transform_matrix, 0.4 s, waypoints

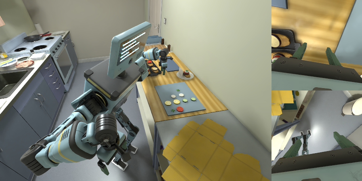R 378 -411 256, 0 0 -100, 0 -100 0, 110. L 196 576 91, 0 0 -100, 59 -80 0, 67. Base. Camera 613 -579 823, -43 65 -62, 86 52 -6
right matrix: 1.000 0.000 0.000 0.378 0.000 -1.000 0.000 -0.411 0.000 0.000 -1.000 0.256; gripper: 0.110
left matrix: 0.805 0.594 0.004 0.196 0.593 -0.805 0.004 0.576 0.006 -0.001 -1.000 0.091; gripper: 0.067
base: 0.000 0.000 0.000

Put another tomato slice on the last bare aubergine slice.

left matrix: 0.805 0.594 0.000 0.298 0.594 -0.805 -0.003 0.467 -0.002 0.002 -1.000 0.090
